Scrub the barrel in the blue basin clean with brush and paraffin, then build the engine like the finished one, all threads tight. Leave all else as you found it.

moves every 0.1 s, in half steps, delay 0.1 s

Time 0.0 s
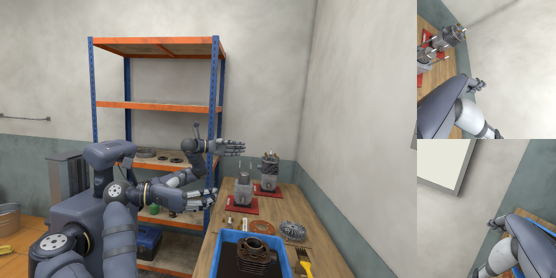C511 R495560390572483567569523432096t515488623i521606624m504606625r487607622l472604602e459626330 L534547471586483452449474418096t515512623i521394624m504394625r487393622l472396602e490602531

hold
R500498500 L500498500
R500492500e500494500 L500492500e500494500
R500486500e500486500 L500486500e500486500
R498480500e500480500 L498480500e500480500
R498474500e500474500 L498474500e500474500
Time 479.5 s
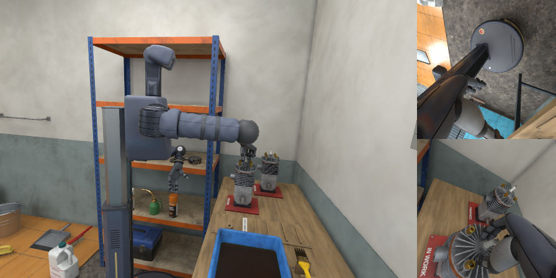C511 R556585534501600502554498584028t514525624i524568626m506568625r490541563l478540557e534528434 L465623529542540419560420491096t515512623i521394624m504394625r487393622l472396602e381588553

R504500502500428500500
R502500502500428500500l501500501
R502500500500428498500r500499501
R502500500500422498500
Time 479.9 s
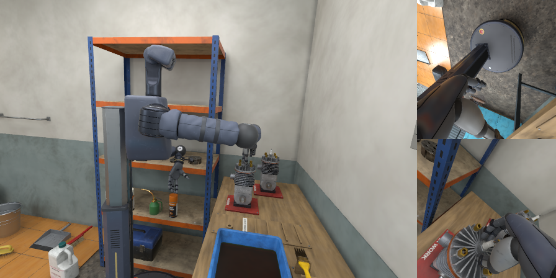C511 R557585534500600502509498600028t515525624i524568626m506568625r490541565l478540558e534531433 L465623530542540419560420491096t515512623i521394624m504394625r487393622l472396602e381588553

R500500500500414498500r500499501l500499501
R500500502500414498500r500500501
R500500502500416498500
R498502500500430498500t500505500i500494500m500496501e480476593
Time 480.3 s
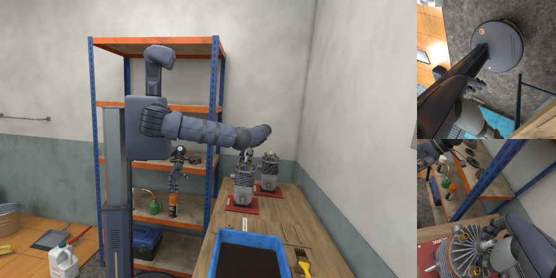C511 R557585534500600502443498582028t515525624i524568626m506568625r490540566l478539559e532536447 L465624529542540419560420491096t515512623i521394624m504394625r487393622l472396602e381588553

R498500500500462498500
Rt500505500i499494500m500496501
Rt500502499i499499499m500499499
Rt501507498i499498499m500498498r500500499l501500499
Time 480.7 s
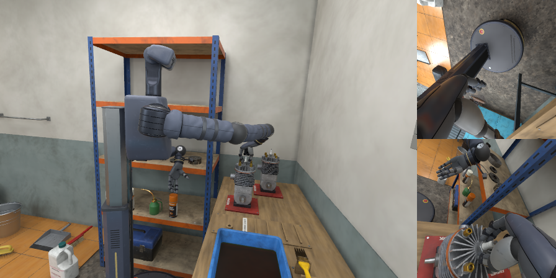C511 R556585535500600503425498566021t515528625i524562626m506564626r490540566l478539559e529533459 L465624530542540419560420492096t515512623i521394624m504394625r487393622l472396602e381588553

Rt502512497i499495499m500496498r500500497l501500497
Rt501509498i500496499m500497499
Rr500500497l501500497
R498498500500504500500t501510497i499496498m500498499r500500497
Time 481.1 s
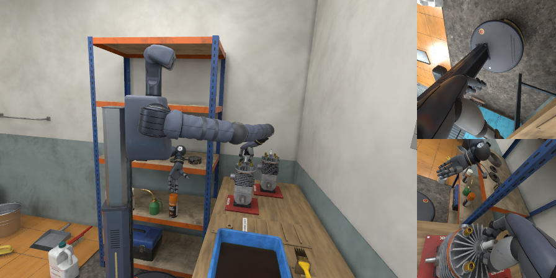C511 R557585534501600502425499566016t515530624i523561625m506562624r490540564l479539557e529533459 L465624530542540419560420491096t515512623i521394624m504394625r487393622l472396602e381588553

R500500500500530500500t502513496i499495498m500497499r500500497l501500498
R500500500500564502500t502514496i499494498m500496499r500500497l500500498
R498498500502582502500t502514496i499493498m500496499r500500497l500500498e522500399
R498498500502586502500t502515496i499492498m500495499l500501498
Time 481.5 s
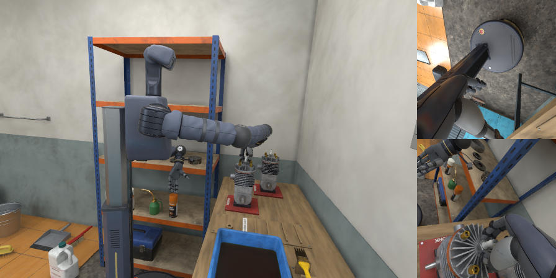C511 R557585534501600502450499586015t514531624i524561625m506561624r490540560l479539554e531535449 L465624529542540419560420491096t515512623i521394624m504394625r487393622l472396602e381588553

R498498500502584502500m500495498r500501498l500501498e511462427
R496498502502576502500
R496500502502568502500
R498500502502566504500i498492497r499501499l500501499
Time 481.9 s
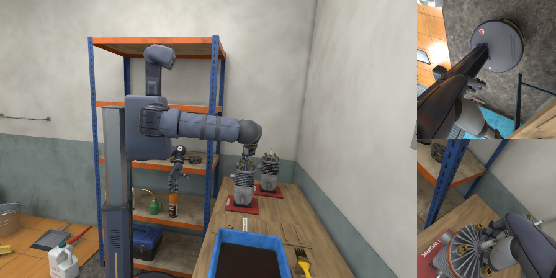C511 R557585534501600502507498600015t514532624i524561625m507561624r491541558l479540552e534528434 L465624530542540419560420491096t515512623i521394624m504394625r487393622l472396602e381588553

R498500500500566504500e502472500
R496500502500568502500e500506504 Le500502500
R496500502500570502500t504514495i499491497m499494497r500501499l500501500e498542510
R498500502500582502500e497548530
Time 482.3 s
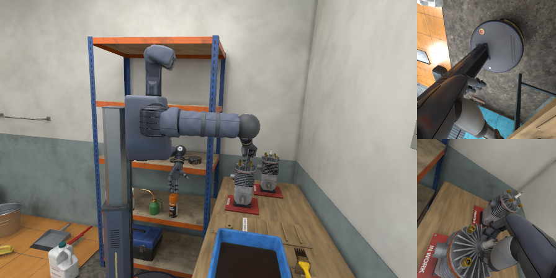C511 R556585534501600502549498587015t513532624i523561625m507562624r490541557l478541551e534523433 L465624530542540419560420491096t515512623i521394624m504394625r487393622l472396602e381588553

R498500502498596502500
R498498502498602502500
R498498504500604502500
R498498502500606502500
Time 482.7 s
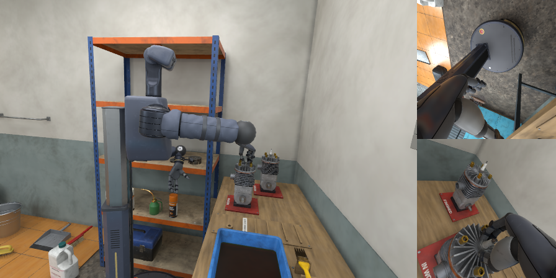C511 R556585534500600503596499529014t514532623i524561625m506561624r490542556l478542551e533530442 L465623529542540419560420491096t515512623i521394624m504394625r487393622l472396602e381588553

R498498502498606502500e472506597
R498498502498604502500e466496600
R498498502498602502500t503512497i498492498m500496499r500501499
R498498502498570502500t501505499i499497499m500498500r500501500
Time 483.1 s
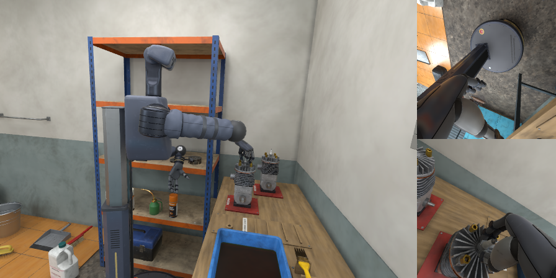C511 R556585534501600503588500453014t514532623i524561625m506561624r490542556l478542551e528531462 L465623529542540419560420491096t515512623i521394624m504394625r487393622l472396602e381588553

R498498500498530502500t501500500i500501500m500501500r500499500
Rt501498500i500502500m500501500r500499500
R498500500t501497500i500503500m500502500
R498500500500468502500i500503500m500503500
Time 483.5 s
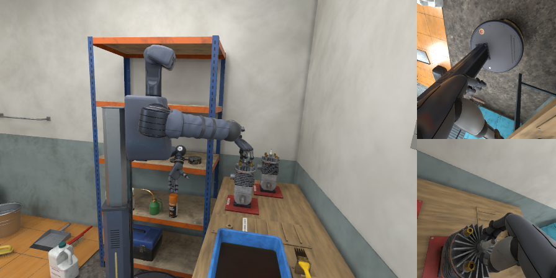C511 R556585535501600503575501434019t514529624i524563625m506563624r490542556l478542551e524533471 L465623529542540419560420491096t515512623i521394624m504394625r487393622l472396602e381588553

R498500500500424500500e533488435
R500500496498402498500m500501499
R500500496500398498500e534480404
R500500498500398498500
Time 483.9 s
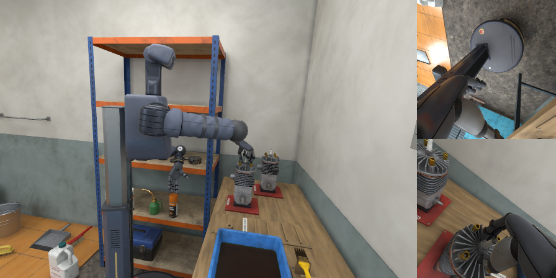C511 R556585535501600502597500476023t514528624i524566625m506566624r490542556l478542551e529531459 L465623530542540419560420492096t515512623i521394624m504394625r487393622l472396602e381587553

R500500500500396498500t500499500i500502500r500499502l500499501
R500500500500396500500t500498500m500501501r500499504l501498505e512494415
R500500498500398500500m500502501l500499503
R502498498502408498500r500499506e504484450
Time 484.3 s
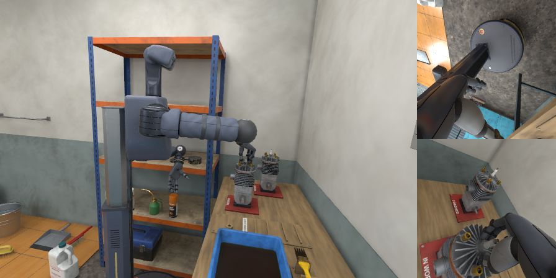C511 R556585534500600501580499560025t514527624i524568625m506566624r490541559l478540554e534528440 L465623530542540419560420492096t515512623i521394624m504394625r487393622l472396602e381588553

R504498500502422498500m501501501l500500502
R504498502500428500500m501501501r500500502
R502500502500430500500r500500502
R502500500502430498500t501499501l500500502
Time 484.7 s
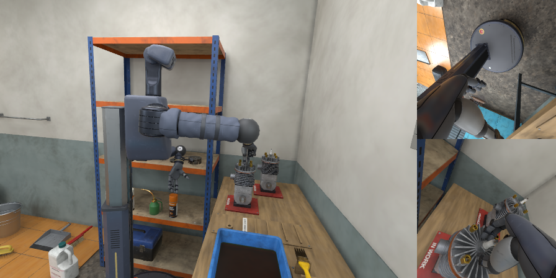C511 R556585534500600502532498595027t514526624i524568625m507568625r490540564l478540556e534527432 L465624530542540419560420491096t515512623i521394624m504394625r487393622l472396602e381588553

R502500500500428498500r500500502
R502500500500422498500
R500500502500414498500l501499502
R500500502500414498500
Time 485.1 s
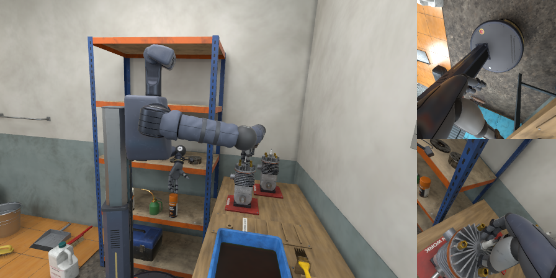C511 R557585534500600502476498597028t515525625i524568625m507568625r490540566l478540558e533534437 L465623529542540419560420491096t515512623i521394624m504394625r487393622l472396602e381588553

R498502502500416498500
R498502500500424498500t500506500i500495500m500495500e480478603
R498498500500456498500
Rt500506499i500495500m500496500
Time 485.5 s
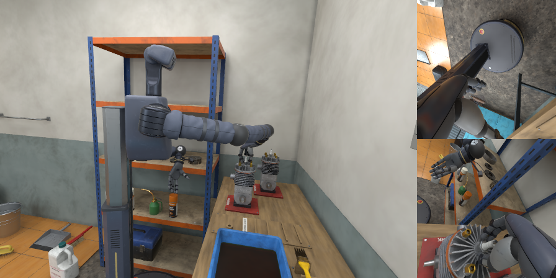C511 R556585535500600503427498568023t515527625i524565625m506565625r490540566l479539560e530534456 L465624530542540419560420492096t515512623i521394624m504394625r487393622l472396602e381588553

Rt500504499i499500500m500500499
Rt501510497i499498499m500498499r500500499l500500499
Rt501515495i499496498m500496498r500500497l500500497
Rt502518495i499494498m499494498
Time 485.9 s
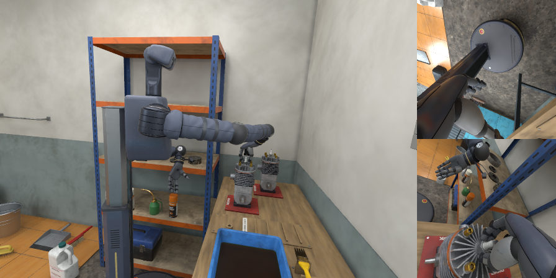C511 R557585534500600503426498567018t515530624i523562625m506562624r490540565l479539559e529533458 L465623529542540419560420491096t515512623i521394624m504394625r487393622l472396602e381588553

R498500502500508500500r500500497l501500497
R498500502500540500500i499495499m500494498r500500497
R498498502500570500500r500500497l501501498e524502407
R498500502500584502500m500495498r500500497l500500498
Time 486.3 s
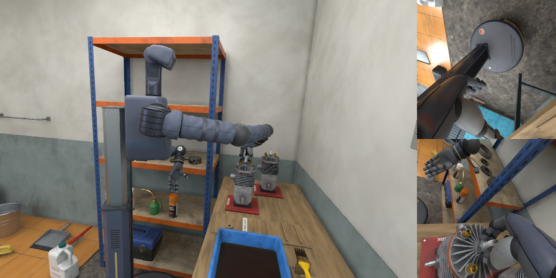C511 R557585534501600502440499580015t515531624i523561625m506561624r490540561l479539555e530534453 L465624530542540419560420491096t515512623i521394624m504394625r487393622l472396602e381588553

R498500502502586502500t501516495r500500497l500500498e514472417
R496498502502582502500l500500498
R496500502502574502500
R498500504502568502500r499501499l500501498e503446480
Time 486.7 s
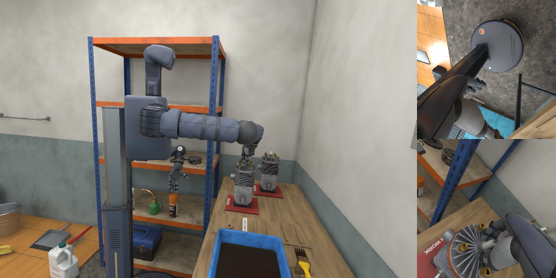C511 R556585534501600502498498600015t514531624i523561625m506562624r491540558l479540553e534529436 L465623529542540419560420491096t515512623i521394624m504394625r487393622l472396602e381588553

R498498504500564502500
R498500502500564502500e500476504
R498500504500566502500t504516495m500493497r500501499l500501499e500520504 Le500502502
R500500504500570502500e499550512
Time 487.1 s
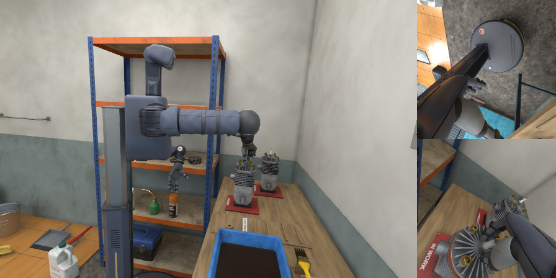C511 R556585534500600502545498589014t513532624i523560625m506562625r490541557l478541551e534519433 L465624529542540419560420492096t515512623i521394624m504394625r487393622l472396602e381588553

R500500502500584502500e497548530
R500498502500598502500t504515495r500502499
R500500504498604500500
R500500502498604500500e486504587
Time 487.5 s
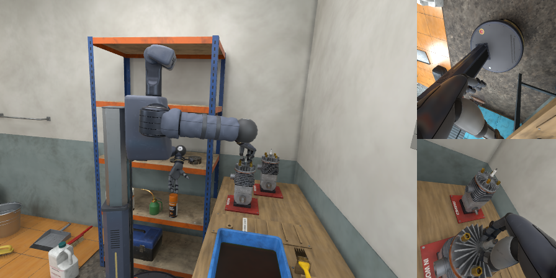C511 R556585535500600503590499543014t514533624i523561625m506563624r490542556l478542551e534528439 L465623529542541419560420491096t515512623i521394624m504394625r487393622l472396602e381588554

R502498502498604502500
R502498502498604502500
R500498500498606502500e462512598
R500498500498598502500t502510497m500494498e460500590
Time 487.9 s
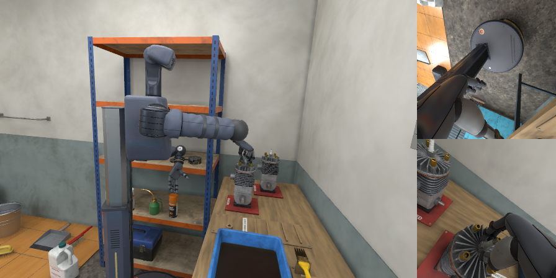C511 R556585535501600503595500468014t515533624i523561625m506563624r490543556l478542551e529530458 L465623529542540419560420491096t515512623i521394624m504394625r487393622l472396602e381588554

R498500500498562502500t500503499i500499499m500498499
R498498500500524502500t500499500i500501500m500501500
R498500498500508502500t500497500i500502500m500501500
R498500498498496502500t500496500i500503500m500502500
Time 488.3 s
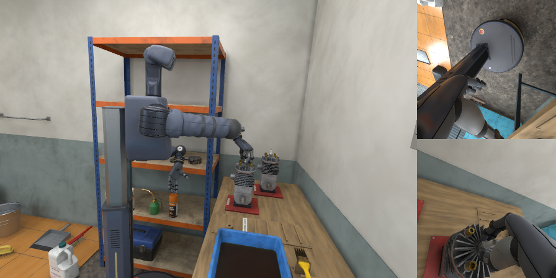C511 R557585535501600503576501435016t515533624i523562625m506565625r490543556l478542551e524530471 L465624530542540419560420492096t515512623i521394624m504394625r487393622l472396602e381588554

R498500498498458500500t500496500i500504500m500503500
R500500498500418498500
R500500496500400498500e536502408
R500500496500398498500
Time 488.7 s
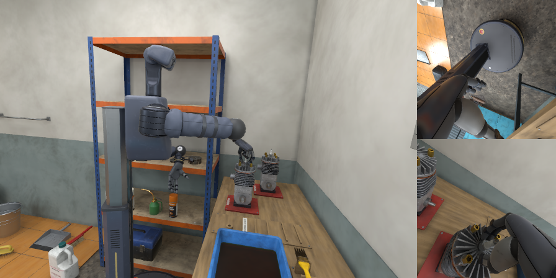C511 R556585535501600502592500461024t515528624i523566625m506568625r490543556l478542551e528530463 L465624530542540419560420492096t515512623i521394624m504394625r487393622l472396602e381588554

R500500496500398498500t500499500r500499502l500499501
R500500498500396498500t500498500i500501500r500498504l500499503
R500500500500396498500r500499503l501498506e513492419
R500500500500400498500r500499506
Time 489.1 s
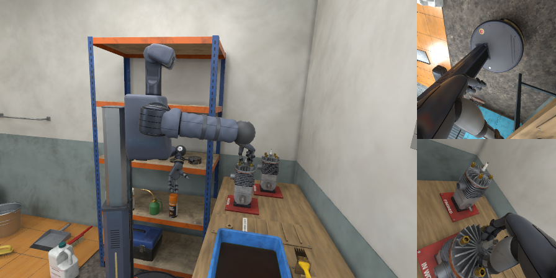C511 R556585535501600502588499547026t515527624i523567625m506568625r490541559l478540553e533530443 L465624529542540419560420492096t515512623i521394624m504394625r487393622l472396602e381587553

R502498498500412500500t500499501l500500502e504482458
R502500500500424500500m500502501r500499505l500500502e503462480
R502500502502432500500r500500502e502468490
R504498502502434500500i500501501r500500502l501499502
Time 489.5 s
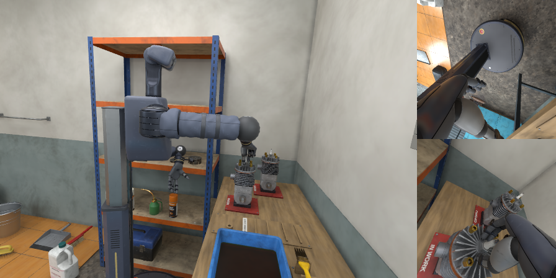C511 R556585534501600501548498588027t515525624i523567625m506568625r490540564l478540556e534525433 L465624529542541419560420491096t515512623i521394624m504394625r487393622l472396602e381588554

R504500498500434498500l500500502
R502502498500432498500l500500502
R502500498500426498500
R500500500500420498500
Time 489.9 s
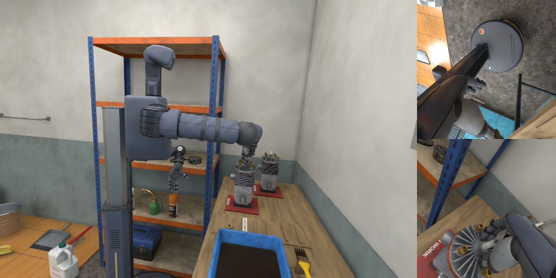C511 R556585534501600502499498600028t515525625i523568626m506568625r490540566l478539559e534530434 L465623529542540419560420491096t515512623i521394624m504394625r487393622l472396602e381588554

R500500502500416498500
R500500502500416498500
R500500502498420496500t500505500i500495500m500497500
R500500500498450498500t500506500i500494500m500495500
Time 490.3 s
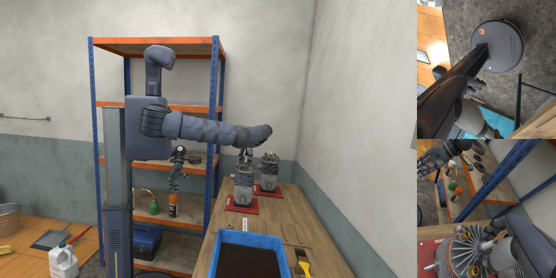C511 R557585535500600503436498577028t515526625i523568626m506568625r490540566l478539560e531535450 L465624530542540419560420491096t515512623i521394624m504394625r487393622l472396602e381588553

R498502500t500506499i500493499m500496500
R500502498500498498500t500502499i500498499
R500502498t501507498i500498499l501500499
Rt501513497i499496499m500497499r500500497l501500497e502494498
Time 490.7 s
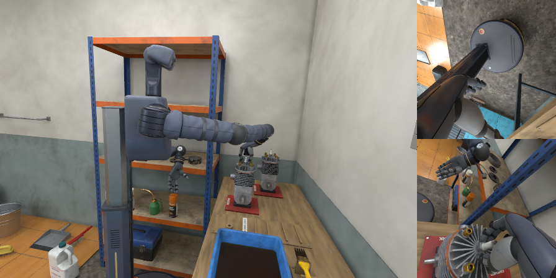C511 R556585534500600503425498566019t514528624i523562625m506563625r490540566l478539560e529534459 L465624529542540419560420491096t515512623i521394624m504394625r487393622l472396602e381588553

Rt502518495i499492498m500494497
Rr500500497l501500497
R498500502500504500500t502517495i499492498m500494498r500500497l500500498
R500500502500532500500m500495498l500500498
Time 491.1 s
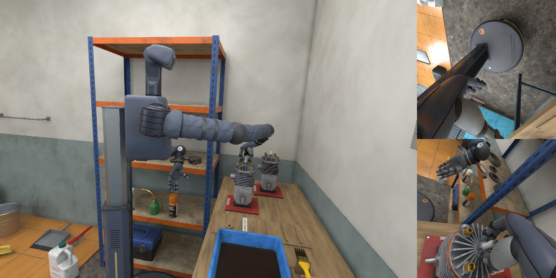C511 R557585534500600502425499566015t515531624i523560625m506561624r490540563l479539557e529533459 L465624529542540419560420491096t515512623i521394624m504394625r487393622l472396602e381588553

R500500502500566500500r500500497l500500498
R500500500500584502500r500500497l501501498e522496399
R500500500502586502500e516474411
R498500502502584502500t502515496i499494498m500496499r500501498l500501498
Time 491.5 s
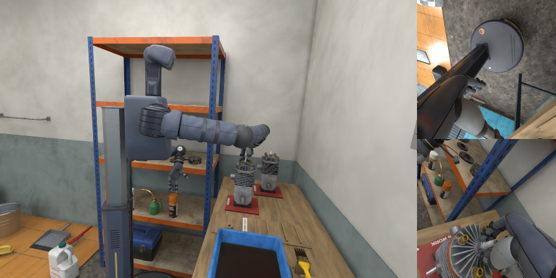C511 R557585534501600501458499591015t515531624i524560625m506562624r491540559l479540554e532534444 L465623529542540419560420491096t515512623i521394624m504394625r487393622l472396602e381588553

R498500502502576502500t502513496e506452454
R498500502502568502500r499501498
R500500502502564502500t503511496i499495498m499496498l500501499
R498500502500566502500t503511497r499501499e500472500
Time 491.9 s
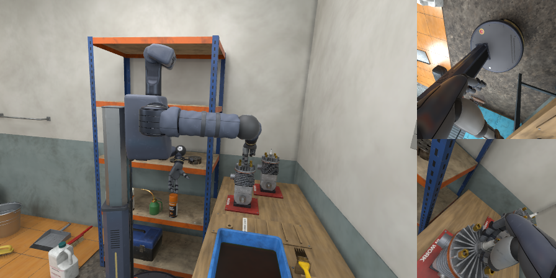C511 R556585534501600502520498598015t514532624i524560625m507562625r490541557l479541552e534524434 L465624529542540419560420491096t515512623i521394624m504394625r487393622l472396602e381587553

R498500502500566502500l500501499e500508504 Le500506500
R500500502500568502500t503515496i499493498m500494498r500502499e500542508 Le500504498
R500500502500580504500t504516495e497550524
R500500502500596504500t504517495i498492498m500493498
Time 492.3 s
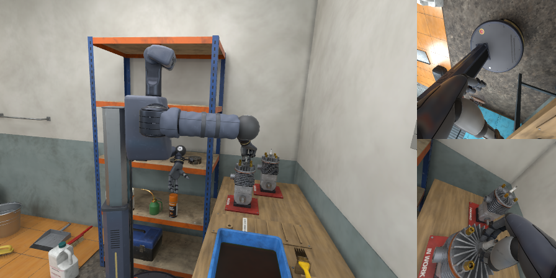C511 R556585534501600502559498580014t514532624i524560625m506562625r490542556l478542551e534524434 L465623529542540419560420491096t515512623i521394624m504394625r487393622l472396602e381588553

R500500502500604502500t504516495
R500500502500604502500t503514495e488508587
R500500502498604502500t503513496i499493497m500494497
R500500500498606502500t503512497i499494498m500495498
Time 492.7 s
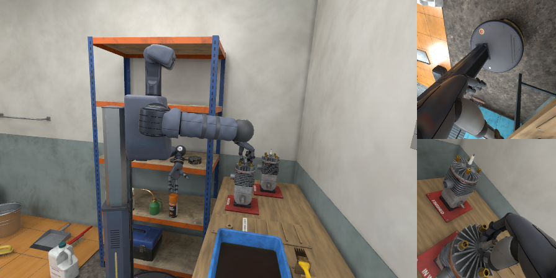C511 R556585535501600503599499510014t514532624i523560625m506562625r490543556l478542551e532529447 L465624529542540419560420491096t515512623i521394624m504394625r487393622l472396602e381588553

R498500500498606504500t503512497e464508600
R498500500498602504500t503511497i499495499m500496499e460496594
R496500500498570502500t501504499i500498499m500498499
R496500500498530502500t500499500i500500499m500501500
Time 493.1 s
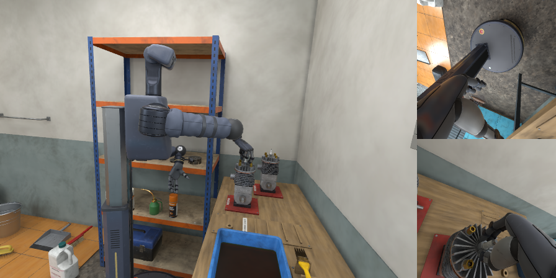C511 R557585535501600503584501445014t514532624i524560625m506562625r490543556l478542551e526530467 L465624529542540419560420491096t515512623i521394624m504394625r487393622l472396602e381587553

Rt500498500i500501500m500501500
Rt500496500i500502500m500502500
R498500498500468500500t500496500i500504500m500503500
R498500500500424500500t500496500i499506500m500505500r500498504l500499503
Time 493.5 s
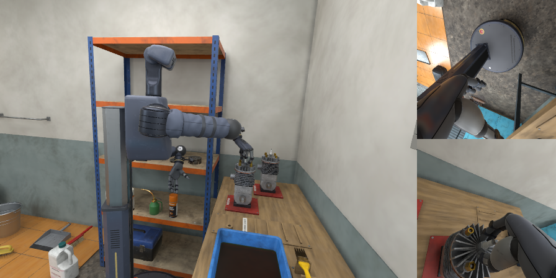C511 R556585535501600502578501437020t514529624i524563625m506565625r490543556l478542551e524531471 L465623529542540419560420491096t515512623i521394624m504394625r487393622l472396602e381588553

R500500496500402500500t501497500m500504500r500499503
R500500494500398498500i500503500m500502500r500498507l501498506e532506405
R500500496500398498500m500499500l500499503
R500500500500396498500m500499500r500500504l500500503
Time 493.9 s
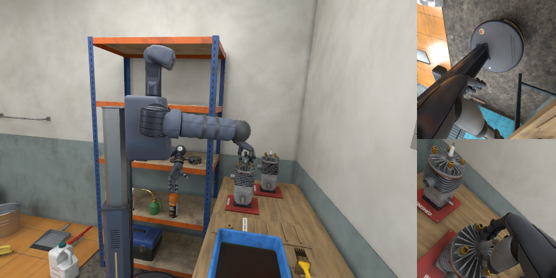C511 R556585535501600502600500496028t515526624i523568625m506569625r490541560l478540555e531530454 L465624529542540419560420491096t515512623i521394624m504394625r487393622l472396602e381588553

R500500500500396498500r500500502l500500502e512494417
R500500500500398498500r500500502
R502500498502410498500e504488450
R502502500502422500500l501500501e503468472
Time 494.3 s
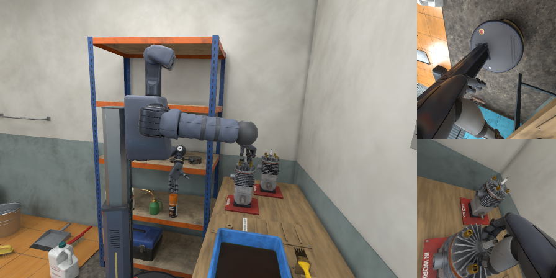C511 R556585534501600502568498574028t515525624i524569625m506567625r490541565l478540558e534529436 L465623529542540419560420491096t515512623i521394624m504394625r487393622l472396602e381588553

R504500502500430500500r500500501e501464488
R504498502500434500500
R502498500500434500500l500499501
R502500498500432498500
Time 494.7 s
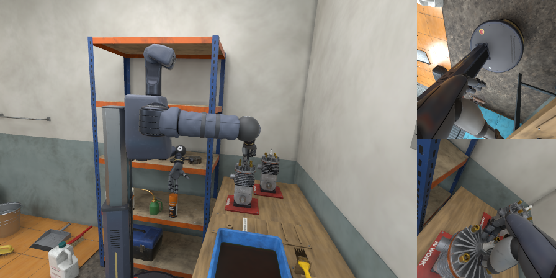C511 R556585535500600502521498598028t515525624i524569625m506568625r490541566l479540559e534525433 L465624530542540419560420492096t515512623i521394624m504394625r487393622l472396602e381587553

R502500500500426498500
R500502502500418498500
R500502502500414498500
R500500502500416498500
